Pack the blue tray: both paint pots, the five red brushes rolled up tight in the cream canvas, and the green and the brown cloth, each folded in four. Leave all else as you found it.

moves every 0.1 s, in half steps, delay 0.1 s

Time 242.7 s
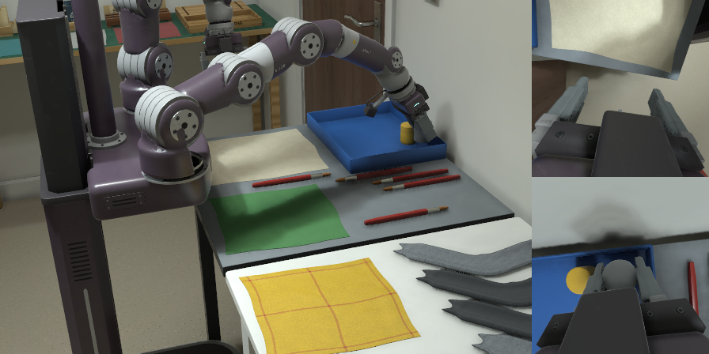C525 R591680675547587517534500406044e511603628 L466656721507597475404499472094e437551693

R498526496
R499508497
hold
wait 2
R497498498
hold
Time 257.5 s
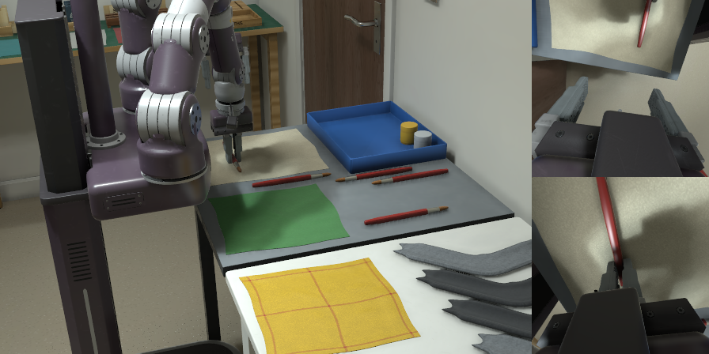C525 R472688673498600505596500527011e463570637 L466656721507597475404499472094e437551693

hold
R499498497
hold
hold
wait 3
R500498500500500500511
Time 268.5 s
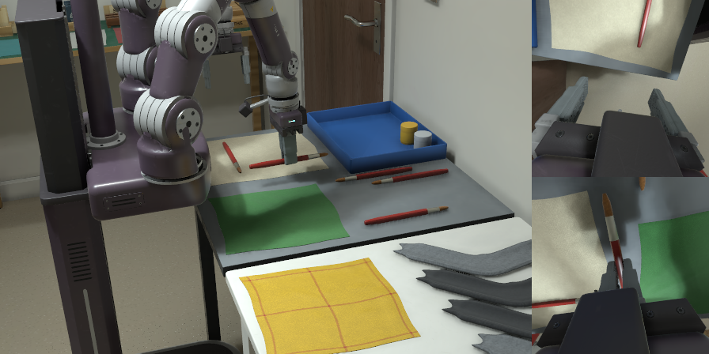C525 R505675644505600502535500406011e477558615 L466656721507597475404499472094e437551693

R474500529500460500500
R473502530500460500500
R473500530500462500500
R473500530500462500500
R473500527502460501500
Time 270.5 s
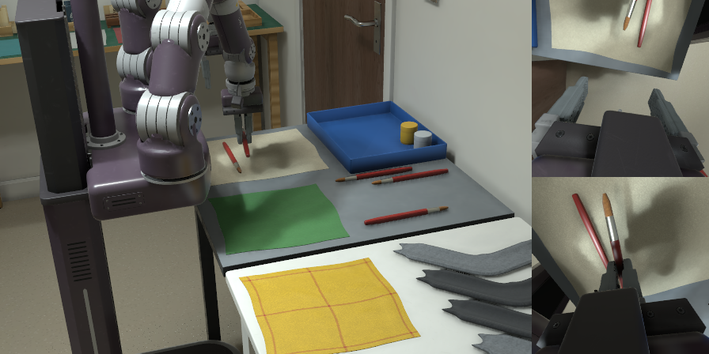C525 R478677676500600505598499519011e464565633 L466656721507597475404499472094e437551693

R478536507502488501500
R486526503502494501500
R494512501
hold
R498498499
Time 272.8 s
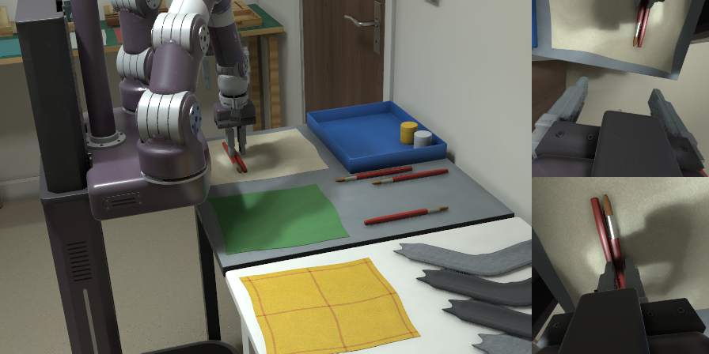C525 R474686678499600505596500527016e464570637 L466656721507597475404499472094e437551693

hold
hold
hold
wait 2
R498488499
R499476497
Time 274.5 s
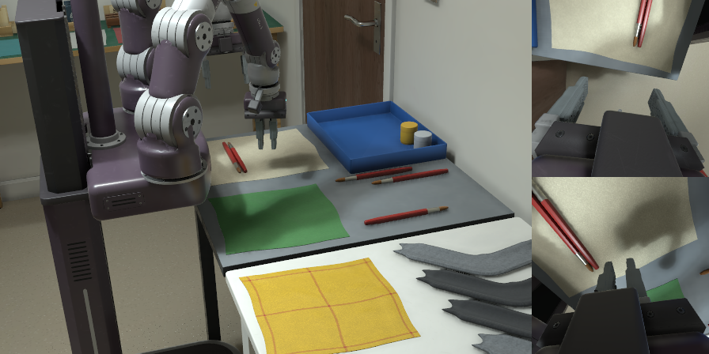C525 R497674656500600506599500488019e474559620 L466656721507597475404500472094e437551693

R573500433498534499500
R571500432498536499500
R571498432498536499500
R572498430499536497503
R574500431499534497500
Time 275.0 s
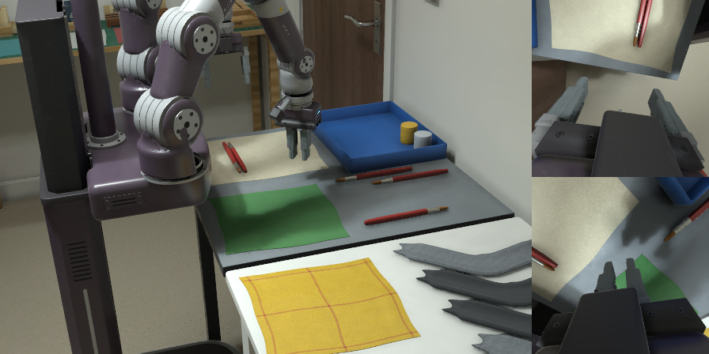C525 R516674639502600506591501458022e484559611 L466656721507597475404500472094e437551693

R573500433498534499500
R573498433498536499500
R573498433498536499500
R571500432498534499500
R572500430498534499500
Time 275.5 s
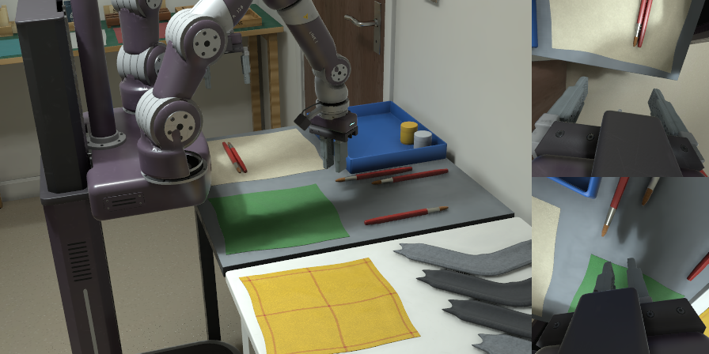C525 R534674622503600504574501432022e494561602 L466656721507597475404500472094e437551693

R572498430498536499500
R573498433499536497503
R573498433499534497500
R573498433498534499500
R573500433498536499500
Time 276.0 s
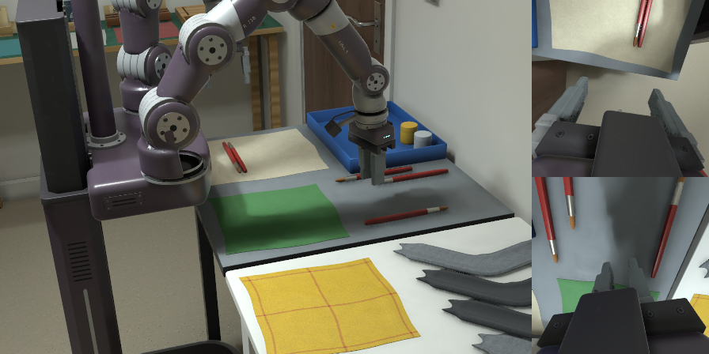C525 R553674605504600503549501413025e503566593 L466656721507597475404500472094e437551693

R569502435498534499500
R557510446498528499500
R541520460499520497500
R521526478499512497500
R508524491
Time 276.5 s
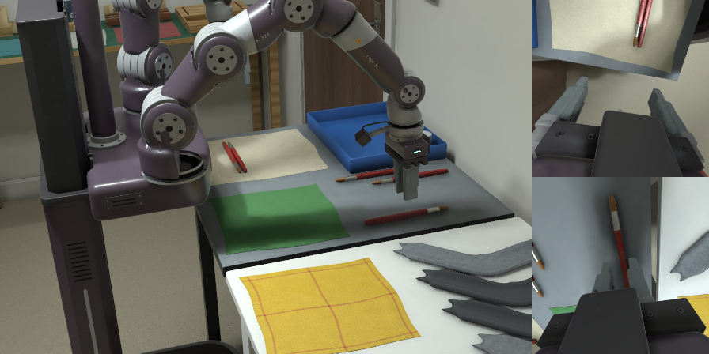C525 R566678593505600502529500404025e511573587 L466656721507597475404499472094e437551693

R501514498
hold
hold
hold
R498502499
R497508501
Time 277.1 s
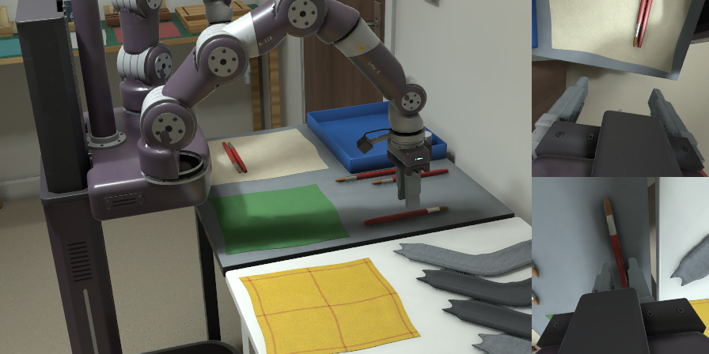C525 R566680593506600501529500404025e512575587 L466656721507597475404499472094e437551693

R497516501
R499522502
R499526502
R496526502502502501500
R497520501
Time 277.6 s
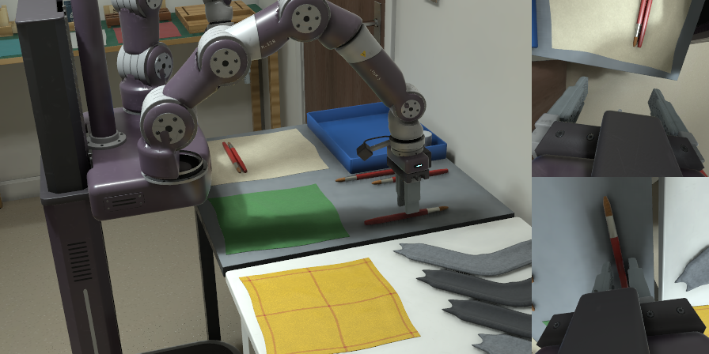C525 R566685593505600501529500404025e514578588 L466656721507597475404499472094e437551693

R500512500500500500500
hold
R497500501
hold
hold
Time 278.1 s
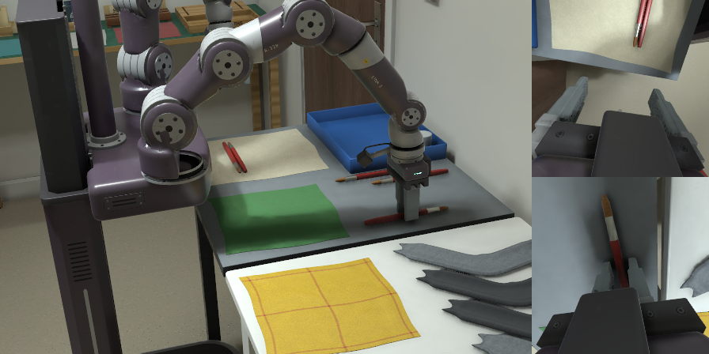C525 R565688594505600502529500404025e515579588 L466656721507597475404499472094e437551693

hold
R498500499
R498502499
R498504499
R500504500
R498504499
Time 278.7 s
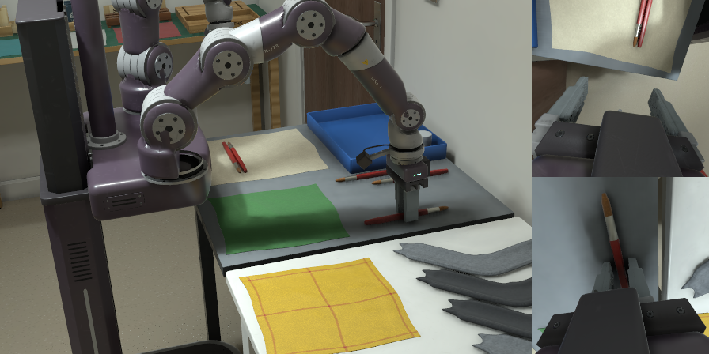C525 R566689594505600502529500404025e515580588 L466656721507597475404499472094e437551693

R498504499
R498504499
R498498499
hold
hold
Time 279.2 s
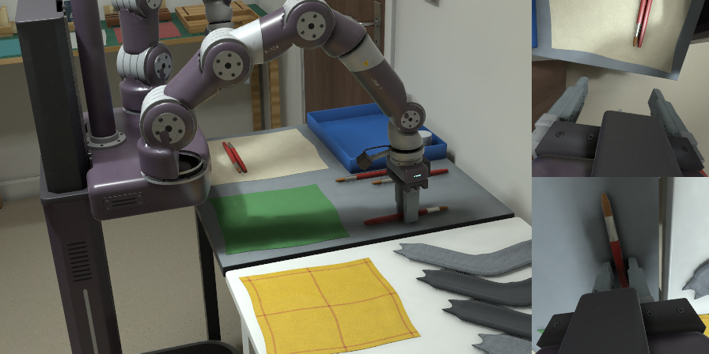C525 R566689594505600501529500404025e515580588 L466656721507597475404499472094e437551693

hold
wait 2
R498496499
hold
R498496499
hold
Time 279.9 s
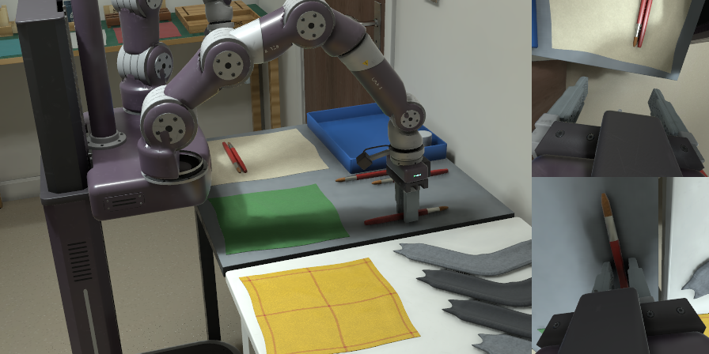C525 R565689594505600502529500404025e515580588 L466656721507597475404499472094e437551693

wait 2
R500498500500500500496
hold
R498498499500500500496
hold
R498498499500500500496
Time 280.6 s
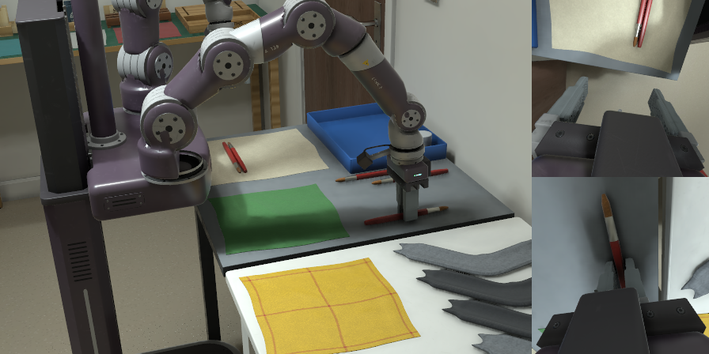C525 R566688594505600501529500404017e515580588 L466656721507597475404499472094e437551693

hold
R498498499500500500496
hold
hold
hold
R498498499500500500497
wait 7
R497488501
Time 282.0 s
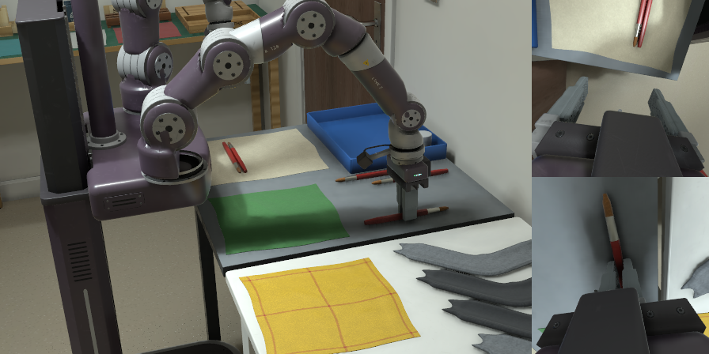C525 R566688593504600501529500404011e515580588 L466656721507597475404499472094e437551693

R497476501
R497456501
R493442503
R480442516500492500500
R464456529500482500500
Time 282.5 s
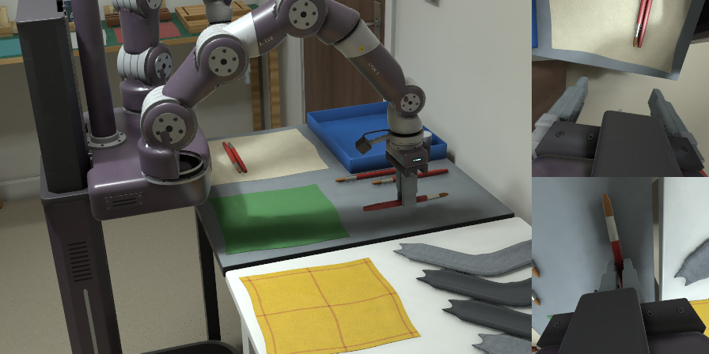C525 R564678595505600501530500405011e510573588 L466656721507597475404499472094e437551693

R447476544500474500500
R433492555500470500500
R427500560500468500500
R427500560502468501500
R427500560502468501500
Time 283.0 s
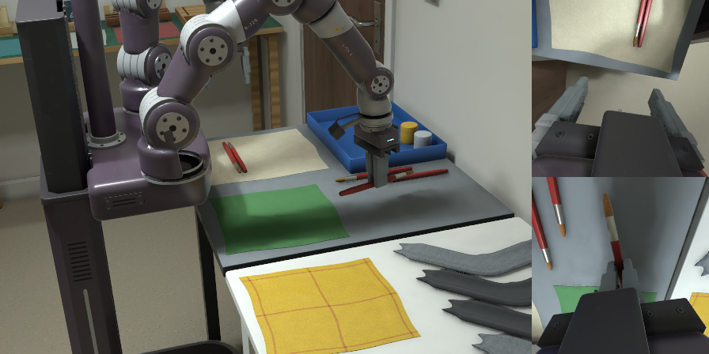C525 R548675609505600502554499416011e500565595 L466656721507597475404499472094e437551693

R426502559502468501500
R425502561500468500500
R426500562500468500500
R427500560502466501500
R427500560501466503500
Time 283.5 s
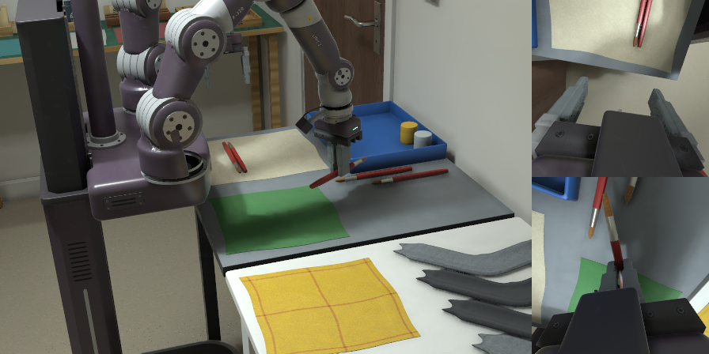C525 R529675625504600504576499435011e491561604 L466656721507597475404499472094e437551693

R427500560501468503500
R427500560502468501500
R427502560502468501500
R426500562502468501500
R426500562502468501500
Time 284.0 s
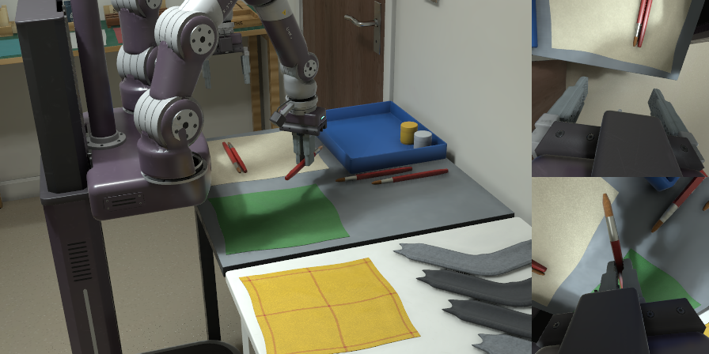C525 R511675641503600504591499460011e481559612 L466656721507597475404499472094e437551693

R426500559502466501500
R426500559502466501500
R427500560502468501500
R427502560501468503500
R427502560501468503500
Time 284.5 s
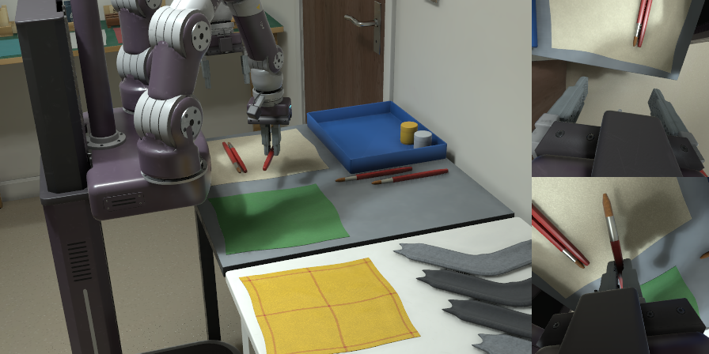C525 R492676657501600505599499488011e472560621 L466656721507597475404499472094e437551693

R426500562502468501500
R427500560502466501500
R428502558502466501500
R431506555502468501500
R441522543502476501500
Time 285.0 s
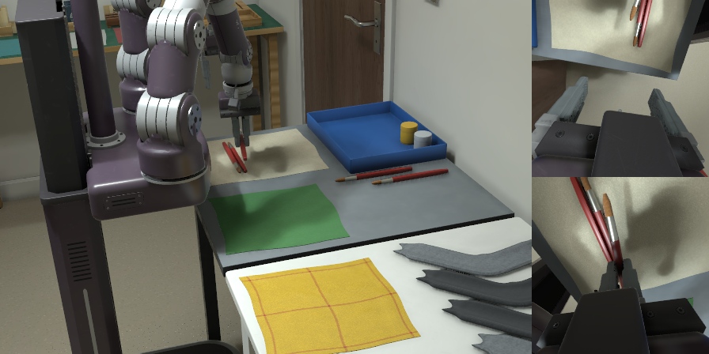C525 R474677672500600505598499517011e462563629 L466656721507597475404499472094e437551693

R458538528502482501500
R474538514502488501500
R484528506502494501500
R492514502
hold
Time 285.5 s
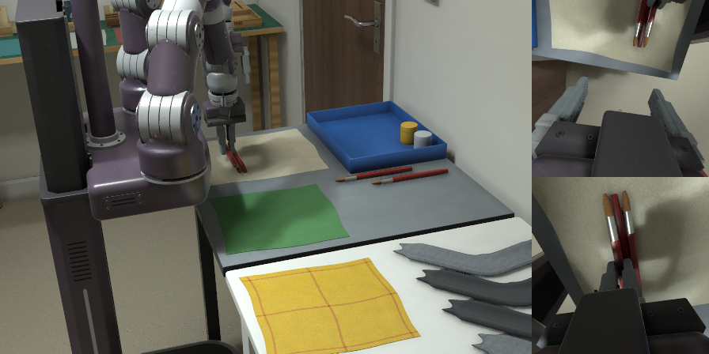C525 R468684677499600505596499527011e460569635 L466656721507597475404499472094e437551693

hold
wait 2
R499500497
R499502497
R499504497499498502500
R499506497
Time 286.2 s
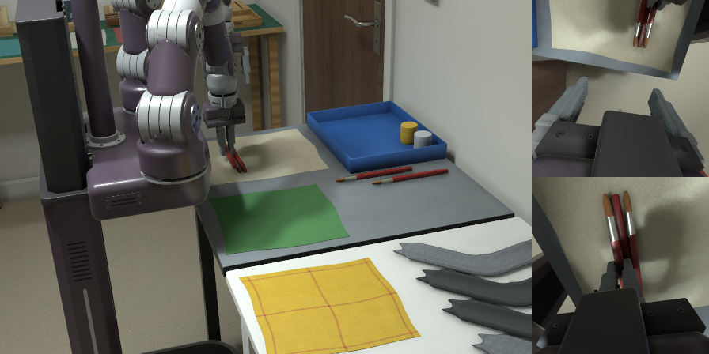C525 R468685676499600505596499527011e460569636 L466656721507597475404499472094e437551693

R499504497
R499502497
hold
hold
hold
R498500499500500500505
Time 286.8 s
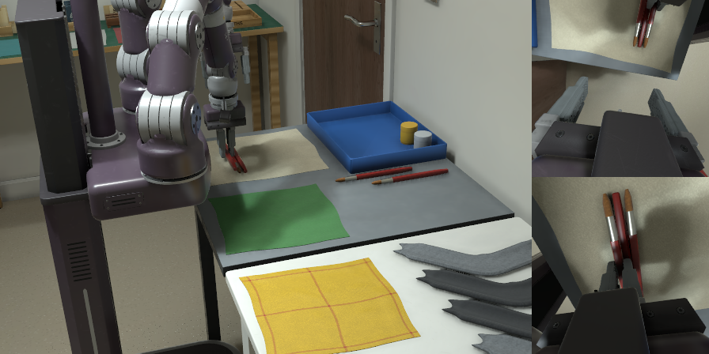C525 R468686676498600505596500527011e460570636 L466656721507597475404499472094e437551693

hold
hold
hold
hold
hold
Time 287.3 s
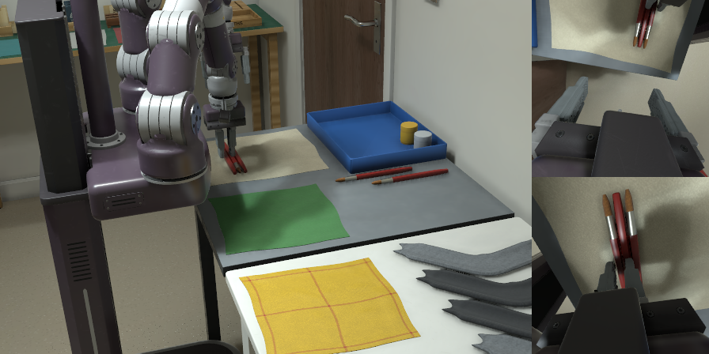C525 R467686676499600504596500527016e460570636 L466656721507597475404499472094e437551693

hold
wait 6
R501500498
hold
hold
hold
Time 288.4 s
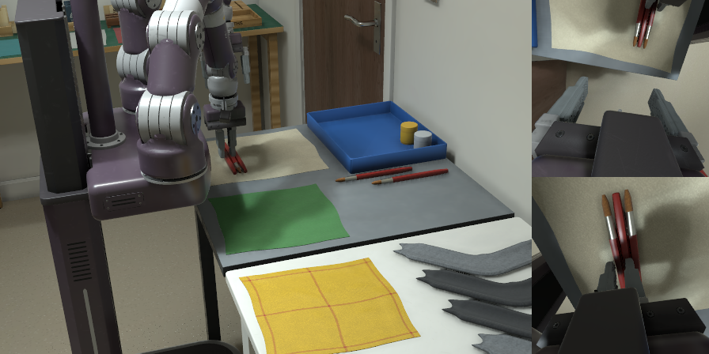C525 R468686676499600505596500527016e460570636 L466656721507597475404499472094e437551693

hold
hold
R499488497
R499476497
R503456495
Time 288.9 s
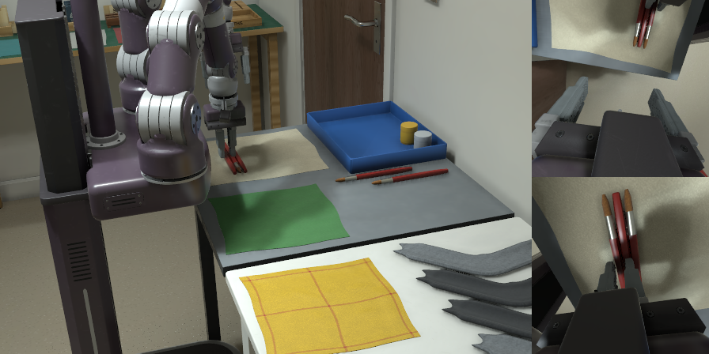C525 R468684676499600505596500527016e460568635 L466656721507597475404499472094e437551693

R510446492502502501500
R533454486500514500500
R557474478500528500503
R576488471500536500500
R584496466500538500500
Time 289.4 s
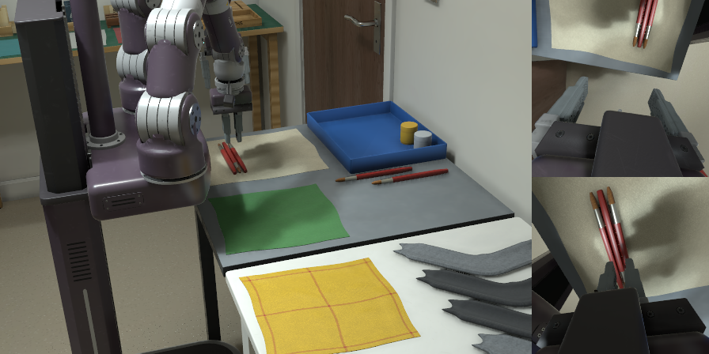C525 R476675673499600506599500515016e465562628 L466656721507597475404500472094e437551693

R587498466498538499500
R587500466498538499500
R587500466500538500500
R587500466500538500500
R588498467499538497500
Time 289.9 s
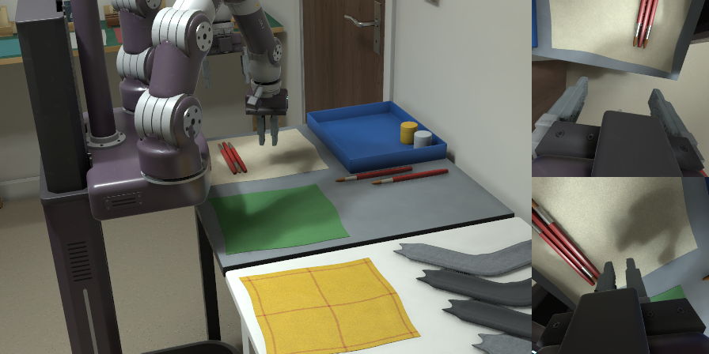C525 R498675665500600506598502481019e476563623 L466656721507597475404500472094e437551693

R588500467499538497503
R587498466499538497500
R588500464498538499500
R588500464498538499500
R587500466501540498500
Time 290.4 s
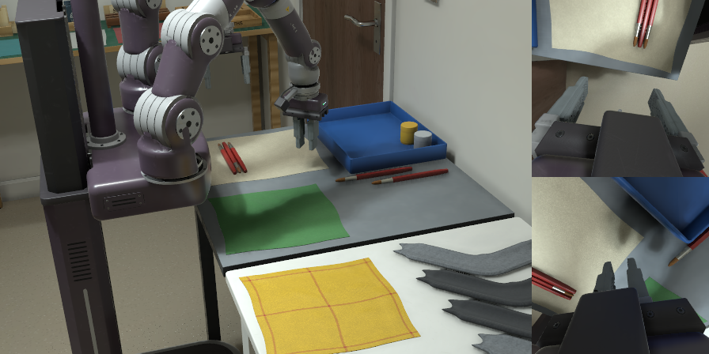C525 R521675656501600505586501449022e488567619 L466656721507597475404500472094e437551693

R587498466501540498500
R587498466498538499500
R587500466498538499500
R587500466499538497503
R587500466499538497500
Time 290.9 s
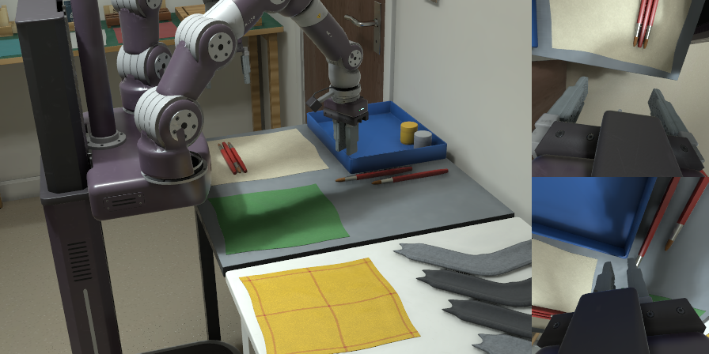C525 R544675648503600503563501423022e499573615 L466656721507597475404500472094e437551693

R587498466501538498500
R587500466501538498500
R584500466498538499500
R568510473498530499500
R549520480501522498500
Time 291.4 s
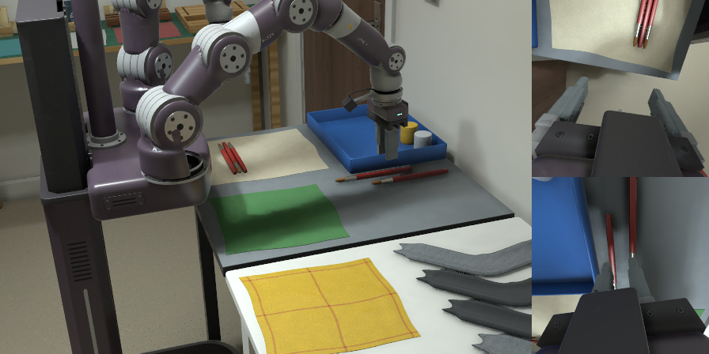C525 R566675639504600502534500406025e511583611 L466656721507597475404500472094e437551693

R527526489501512498500
R509524497
R500514500
R498504499
hold
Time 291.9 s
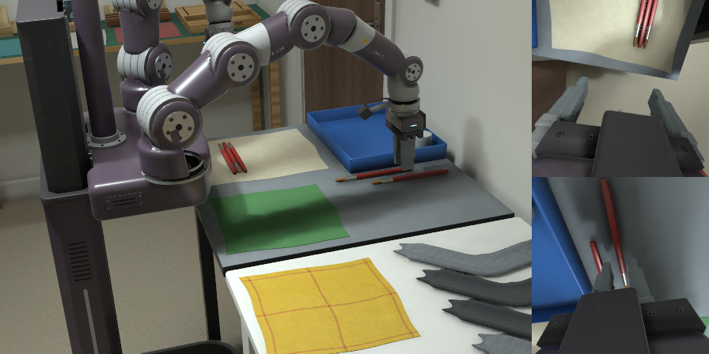C525 R571680637504600502527501404025e513588611 L466656721507597475404499472094e437551693

hold
R498504499
R498512499
R498524499499500497500
R500530500
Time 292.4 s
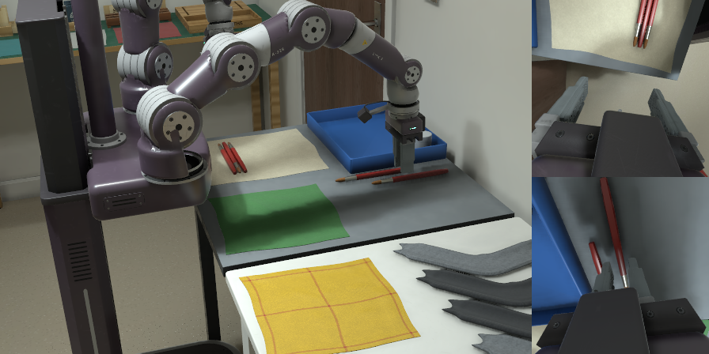C525 R571683637505600502527500404025e514589612 L466656721507597475404499472094e437551693

R498528499
R499520497
hold
hold
hold
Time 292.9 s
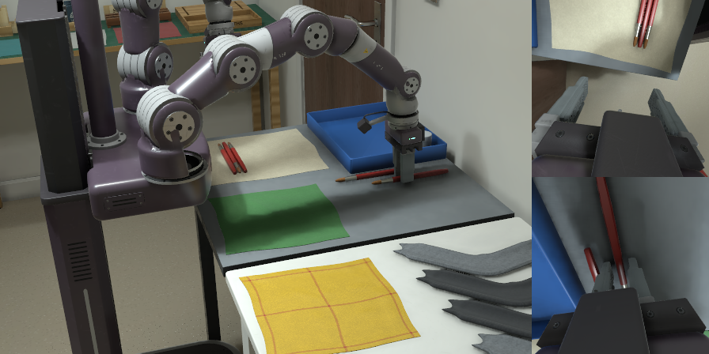C525 R571688637505600502527500404025e515592612 L466656721507597475404499472094e437551693

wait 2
R498500499
hold
R498502499
R498504499
R498504499
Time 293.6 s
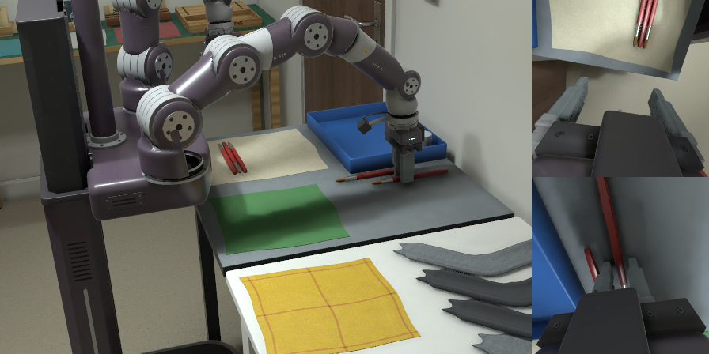C525 R571688637505600502527500404025e515592612 L466656721507597475404499472094e437551693

R498504499
R499504497
R499504497
R498498499
hold
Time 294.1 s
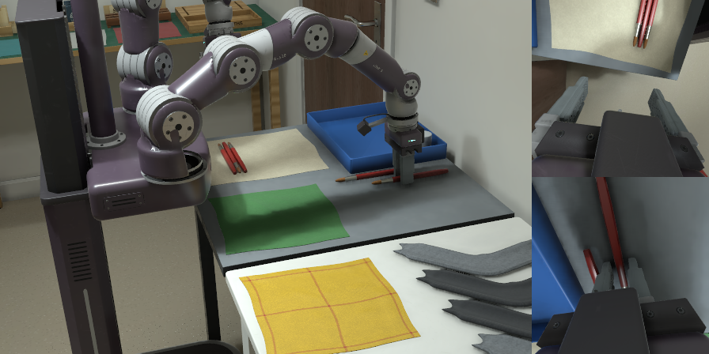C525 R571689638505600501527500404025e515593612 L466656721507597475404500472094e437551693

hold
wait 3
R499496497
hold
hold
R497496498
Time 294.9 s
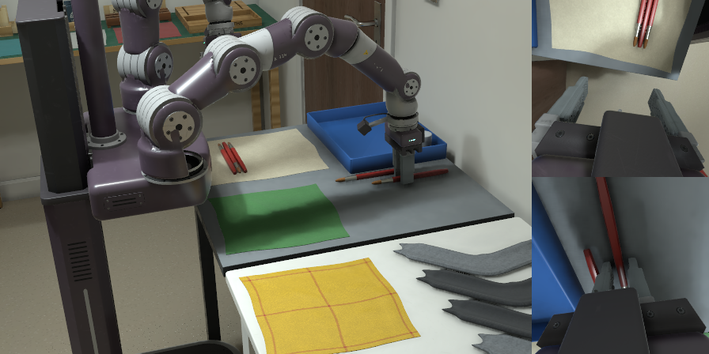C525 R571689637505600502527500404025e515592612 L466656721507597475404499472094e437551693

hold
R498498499
R498498499500500500496
R499498497
R499498497500500500496
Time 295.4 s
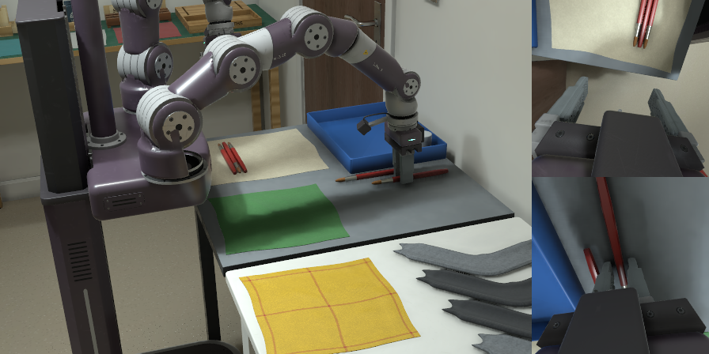C525 R571688637505600501527500404021e515592612 L466656721507597475404499472094e437551693

hold
R498498499500500500496
hold
R498498499500500500496
hold
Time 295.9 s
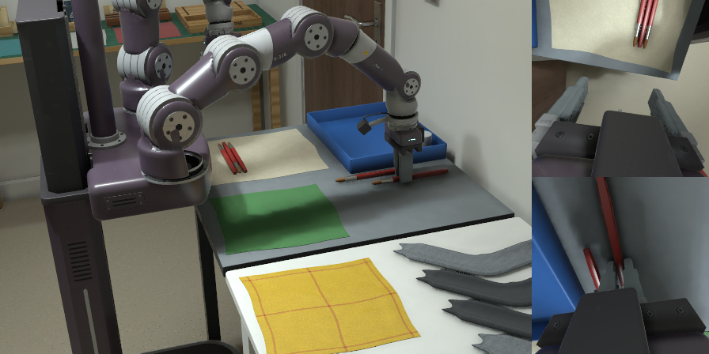C525 R571688637505600501527500404011e515592612 L466656721507597475404499472094e437551693

R498500499500500500497
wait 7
R499488497
R498476499
R498452499
R494436501
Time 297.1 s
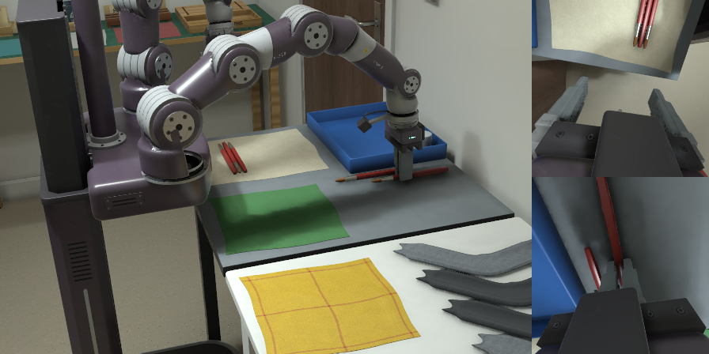C525 R571686637505600501527500404011e514589612 L466656721507597475404499472094e437551693

R481436504500492500500
R465448510500484500500
R442470519500474500500
R424488525500466500500
R417498529500462500500
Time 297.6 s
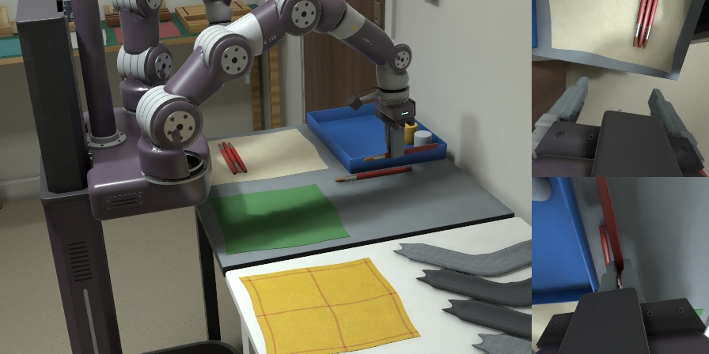C525 R562674641505600502540500408011e505577612 L466656721507597475404499472094e437551693

R414500530500460500500
R414502530499460502500
R414502530499460502500
R412502529501460503500
R414502530502460501500
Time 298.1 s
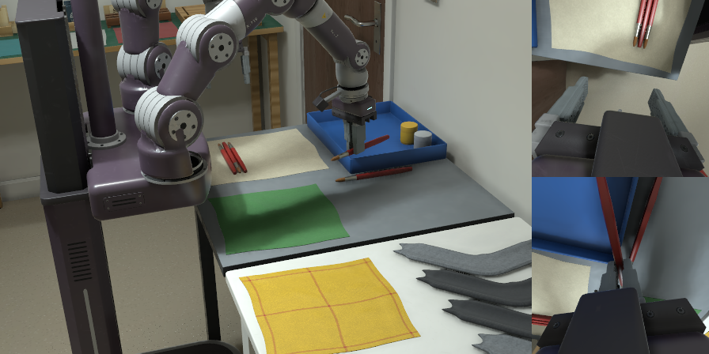C525 R540674649505600503570499428011e494569616 L466656721507597475404499472094e437551693

R414502530502462501500
R414502530500462500500
R414502530499460502500
R414500530499460502500
R414500530502460501500
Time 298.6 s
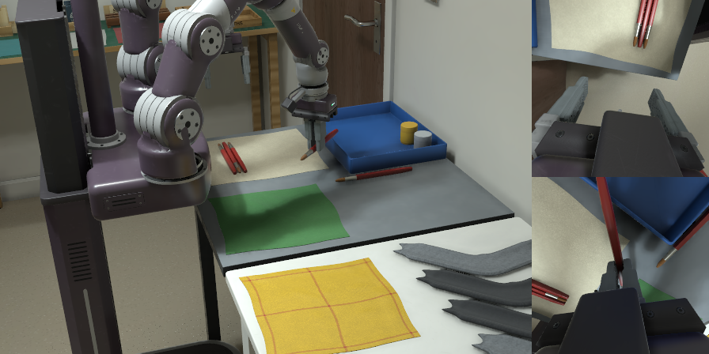C525 R518675657503600504590499457011e483565620 L466656721507597475404499472094e437551693

R415502528502460501500
R414502530501460503500
R414502530499460502500
R414500530500460500500
R414500530502460501500
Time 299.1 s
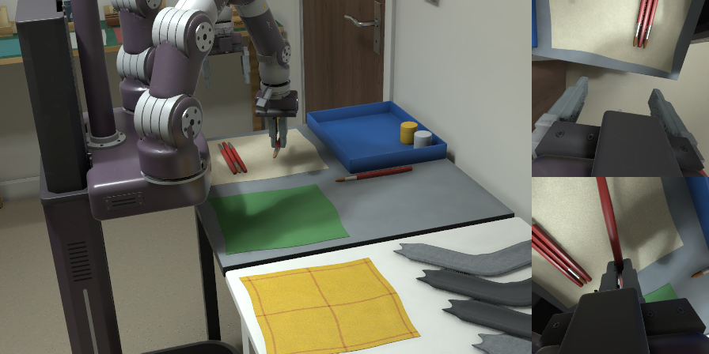C525 R496675665501600505600499492011e472563625 L466656721507597475404499472094e437551693

R414504530501462503500
R418508527501462503500
R433524523502470501500
R451538516502480501500
R470538509502488501500
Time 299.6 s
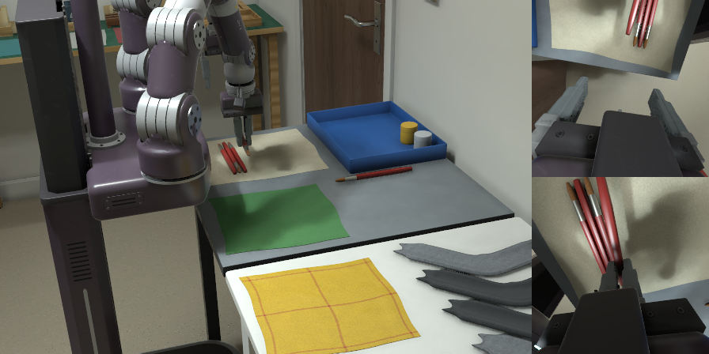C525 R476679672500600505597499522011e463566631 L466656721507597475404499472094e437551693

R484526506502492501500
R493512503
hold
R499500497
hold
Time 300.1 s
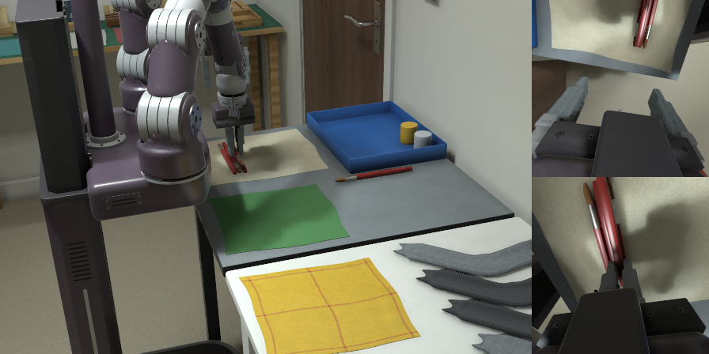C525 R473684674499600505596499527011e463568633 L466656721507597475404499472094e437551693

hold
hold
R498500499
R499502497
R499506497499500502500
R499506497
